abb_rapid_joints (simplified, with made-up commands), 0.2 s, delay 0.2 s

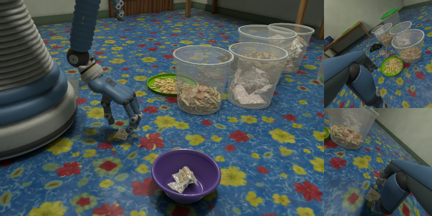R joints 50 4 11 65 35 54 6, 389 -347 63, 1 -1 -100, 66 -75 1, 67, tips 26 29 198, 37 121 200, 7 122 199, -22 122 194. L joints 86 3 37 108 27 68 -39, 503 17 405, 0 0 -100, -100 0 0, 154, tips 26 17 196, 37 -167 198, 7 -168 200, -22 -169 194. Torso joints 68. Camera -35 -1237 679, 50 71 -49, 82 -57 1
T_ROB_R: MoveAbsJ [49.7,3.8,11.4,64.9,35.1,53.9,6.3], v10, fine, tool0;
T_ROB_R: g_MoveTo 66.7;
T_ROB_R: Set_thumb [26.3,28.9,197.5];
T_ROB_R: Set_index [36.7,121.2,199.6];
T_ROB_R: Set_middle [7.2,121.8,199.2];
T_ROB_R: Set_ring [-22.1,121.8,194.0];
T_ROB_L: MoveAbsJ [85.9,2.7,36.9,108.2,27.4,67.5,-39.3], v10, fine, tool0;
T_ROB_L: g_MoveTo 153.6;
T_ROB_L: Set_thumb [26.4,17.3,196.4];
T_ROB_L: Set_index [37.1,-167.1,198.5];
T_ROB_L: Set_middle [7.1,-167.7,199.6];
T_ROB_L: Set_ring [-22.1,-168.5,193.7];
Set_torso [67.7];

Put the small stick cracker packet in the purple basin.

T_ROB_R: MoveAbsJ [46.7,3.6,11.5,59.0,35.7,50.8,4.6], v150, fine, tool0;
T_ROB_R: g_MoveTo 66.5;
T_ROB_R: Set_thumb [26.4,28.6,197.5];
T_ROB_R: Set_index [36.8,121.0,199.5];
T_ROB_R: Set_middle [6.4,121.6,199.4];
T_ROB_R: Set_ring [-22.1,122.0,194.0];
